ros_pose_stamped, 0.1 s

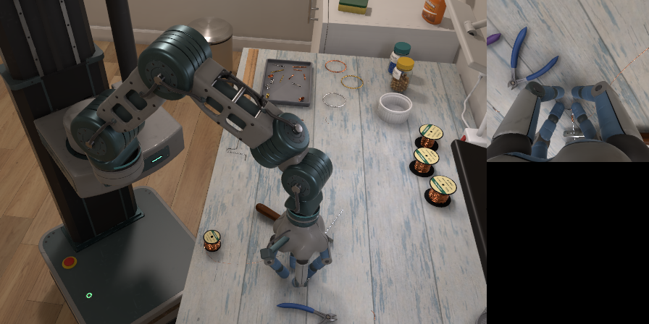R 623 159 21, 8 -6 -99, -80 59 -10, 25, tips 0 -22 157, 22 0 157, 0 22 157, -22 0 157. Camera 980 -258 869, -56 44 -71, 61 79 1
pose: {position: {x: 0.6230, y: 0.1586, z: 0.0209}, orientation: {x: -0.450, y: 0.891, z: -0.045, w: 0.023}}
gripper: {position: 0.0249}
thumb: {thumb_x: 0.0000, thumb_y: -0.0218, thumb_z: 0.1573}
index: {index_x: 0.0224, index_y: 0.0000, index_z: 0.1572}
middle: {middle_x: 0.0000, middle_y: 0.0221, middle_z: 0.1569}
ring: {ring_x: -0.0223, ring_y: 0.0000, ring_z: 0.1572}

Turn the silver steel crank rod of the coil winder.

pose: {position: {x: 0.6235, y: 0.1689, z: 0.0207}, orientation: {x: -0.450, y: 0.891, z: -0.057, w: 0.029}}
thumb: {thumb_x: 0.0000, thumb_y: -0.0214, thumb_z: 0.1575}
index: {index_x: 0.0231, index_y: 0.0000, index_z: 0.1573}
middle: {middle_x: 0.0000, middle_y: 0.0214, middle_z: 0.1570}
ring: {ring_x: -0.0231, ring_y: 0.0000, ring_z: 0.1573}
